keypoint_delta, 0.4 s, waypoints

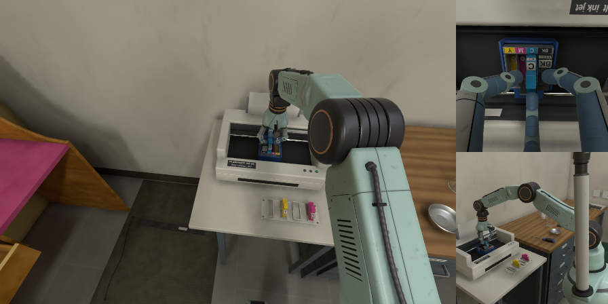R 168 604 552, 1 100 -1, -81 1 59, 29, tips 0 -22 146, 20 11 146, -19 11 145. Base. Camera 751, 0 78 63, 100 0 0

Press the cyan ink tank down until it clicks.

R503487501512499500490500498t500496501i503502500m496501501 B500500500
